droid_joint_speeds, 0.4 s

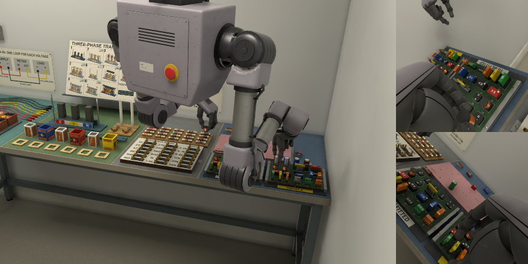R joints -14 2 128 23 -82 -31, 368 -216 159, 1 0 -100, 81 58 1, 17, tips 15 24 124, 22 69 126, 5 43 74, -11 40 66, -27 38 59. L joints 14 -1 98 38 -107 -78, 451 160 142, 1 0 -100, 1 100 0, 13, tips 15 -31 124, 22 -59 125, 5 -58 125, -12 -43 55, -28 -40 51. Torso joints 608. Base. Camera -881 -655 844, 76 49 -42, 55 -83 3

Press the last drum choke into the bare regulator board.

[0.01, 0.00, 0.00, 0.00, 0.00, 0.00, 0.82, 0.000, 0.000, 0.000, 0.000, 0.000, 0.000, 0.000, 0.000, 0.000, 0.000, 0.000, 0.000, 0.000, 0.000, 0.000, 0.01, 0.00, -0.01, 0.00, 0.00, 0.00, 1.00, 0.000, 0.000, 0.000, 0.000, 0.000, 0.000, 0.000, 0.000, 0.000, 0.000, 0.000, 0.000, 0.000, 0.000, 0.000, 0.000, -0.093, -0.143, -0.185]
